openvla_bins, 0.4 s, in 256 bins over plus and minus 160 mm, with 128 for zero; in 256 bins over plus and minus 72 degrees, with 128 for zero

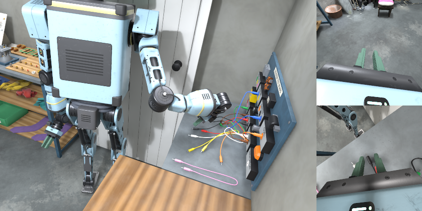R 215 92 1204, -44 53 73, 63 -39 67, 29. L -720 259 1402, -39 86 -33, -86 -21 47, 22. Base. Camera 1598, 11 -81 -58

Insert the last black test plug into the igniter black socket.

126 135 132 113 137 112 67 128 128 128 128 128 128 51 128 128 128
